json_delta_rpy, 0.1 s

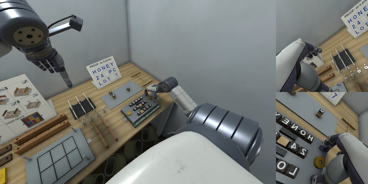R 425 -439 898, 0 0 -100, 100 -2 0, 64, tips 15 7 124, 24 85 125, 7 88 125, -10 40 66, -22 39 60. L 519 -46 1245, 0 0 -100, -100 0 0, 96, tips 15 12 123, 21 -106 124, 4 -106 125, -13 -107 122, -28 -104 102. Camera 110 -52 1489, 51 -44 -74, -65 -76 0

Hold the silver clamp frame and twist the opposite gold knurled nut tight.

{"right": {"grip": 0.59, "thumb": {"thumb_x": 0.5, "thumb_y": 7.6, "thumb_z": -0.5}, "index": {"index_x": -0.6, "index_y": -4.8, "index_z": 0.2}, "middle": {"middle_x": 0.0, "middle_y": -3.0, "middle_z": 0.0}, "little": {"little_x": 0.4, "little_y": 0.5, "little_z": -1.0}}}
